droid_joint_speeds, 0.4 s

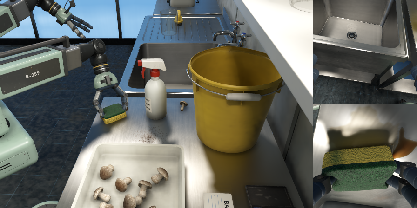R joints -15 84 49 -27 -98 25, 477 -166 926, -9 -49 -87, 98 -18 0, 68, tips 0 -48 145, 12 37 146, -12 37 146. L joints 24 100 54 45 -80 28, 611 236 1104, 55 -51 -66, -63 -77 7, 126, tips 0 75 145, 12 -74 147, -12 -74 147. Torso joints 674. Camera 21 -969 1535, 54 65 -54, 76 -65 -3

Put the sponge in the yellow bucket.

[-0.06, 0.03, 0.121, 0.01, -0.05, 0.04, 0.58, 0.000, 0.000, 0.000, 0.000, 0.000, 0.000, 0.000, 0.000, 0.000, 0.00, 0.00, 0.000, 0.00, 0.00, 0.00, 0.00, 0.000, 0.000, 0.000, 0.000, 0.000, 0.000, 0.000, 0.000, 0.000, 0.000]
